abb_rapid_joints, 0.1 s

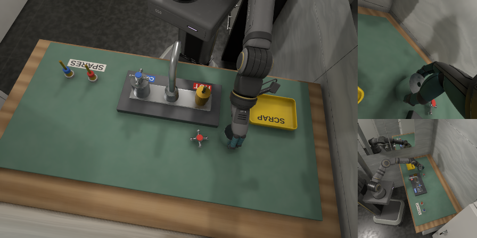R joints 103 -62 128 69 45 33 4, 495 431 58, 0 0 -100, 92 39 0, 47, tips 13 8 105, 20 67 106, 5 68 105. Torso joints 482. Base. Camera 752 372 616, -35 -16 -92, -53 85 5
MoveAbsJ [103.2,-61.6,127.8,69.4,44.9,33.3,3.9], vmax, fine, tool0;
g_MoveTo 46.5;
Set_thumb [13.1,8.5,104.8];
Set_index [19.6,67.4,105.6];
Set_middle [5.2,67.8,105.4];
Set_torso [482.0];
Set_base [0.0,0.0,0.0];

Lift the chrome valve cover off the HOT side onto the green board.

MoveAbsJ [103.2,-61.7,127.9,69.3,45.0,33.1,3.9], vmax, fine, tool0;
g_MoveTo 32.8;
Set_thumb [13.1,10.0,104.8];
Set_middle [5.2,67.3,105.4];
Set_base [0.2,0.0,0.0];
